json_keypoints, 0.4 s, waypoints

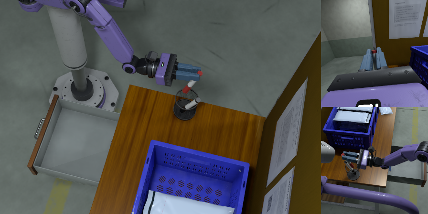R 276 572 1091, -2 99 15, 100 1 8, 15. Camera 1016 583 2430, -41 -6 -91, -24 97 4
{"arm": {"points": [278.2, 453.1, 1072.9, 258.3, 571.6, 1089.6, 293.6, 571.8, 1092.6]}}

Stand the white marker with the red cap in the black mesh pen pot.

{"arm": {"points": [272.9, 469.1, 1070.2, 260.6, 587.5, 1088.7, 280.5, 587.6, 1090.4]}}
